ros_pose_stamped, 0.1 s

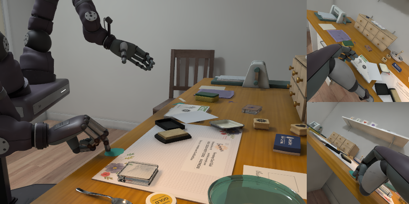R 457 -412 11, 71 22 -67, 64 20 74, 0, tips 22 46 89, 15 43 141, 7 35 80, -9 32 70, -22 31 63. L 527 -1 195, 46 -71 -53, -78 -61 13, 114, tips 15 24 137, 21 -109 141, 4 -109 141, -13 -110 136, -28 -111 118. Camera 585 -1088 307, 0 97 -24, 100 0 -1
right_pose: {position: {x: 0.4573, y: -0.4116, z: 0.0106}, orientation: {x: 0.539, y: 0.737, z: 0.328, w: 0.241}}
right_gripper: {position: 0.0000}
right_thumb: {thumb_x: 0.0217, thumb_y: 0.0465, thumb_z: 0.0891}
right_index: {index_x: 0.0153, index_y: 0.0432, index_z: 0.1413}
right_middle: {middle_x: 0.0067, middle_y: 0.0350, middle_z: 0.0797}
right_ring: {ring_x: -0.0089, ring_y: 0.0323, ring_z: 0.0704}
right_little: {little_x: -0.0221, little_y: 0.0313, little_z: 0.0625}
left_pose: {position: {x: 0.5266, y: -0.0008, z: 0.1953}, orientation: {x: 0.800, y: -0.356, z: 0.405, w: 0.262}}
left_gripper: {position: 0.1142}
left_thumb: {thumb_x: 0.0150, thumb_y: 0.0244, thumb_z: 0.1374}
left_index: {index_x: 0.0211, index_y: -0.1093, index_z: 0.1406}
left_middle: {middle_x: 0.0040, middle_y: -0.1093, middle_z: 0.1405}
left_ring: {ring_x: -0.0126, ring_y: -0.1100, ring_z: 0.1359}
left_little: {little_x: -0.0280, little_y: -0.1111, little_z: 0.1181}

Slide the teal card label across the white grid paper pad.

right_pose: {position: {x: 0.4598, y: -0.4129, z: 0.0157}, orientation: {x: 0.538, y: 0.735, z: 0.333, w: 0.244}}
right_thumb: {thumb_x: 0.0218, thumb_y: 0.0464, thumb_z: 0.0881}
right_index: {index_x: 0.0159, index_y: 0.0387, index_z: 0.1395}
right_middle: {middle_x: 0.0065, middle_y: 0.0345, middle_z: 0.0801}
right_ring: {ring_x: -0.0089, ring_y: 0.0323, ring_z: 0.0703}
right_little: {little_x: -0.0219, little_y: 0.0314, little_z: 0.0628}
left_pose: {position: {x: 0.5267, y: -0.0007, z: 0.1952}, orientation: {x: 0.800, y: -0.356, z: 0.406, w: 0.262}}
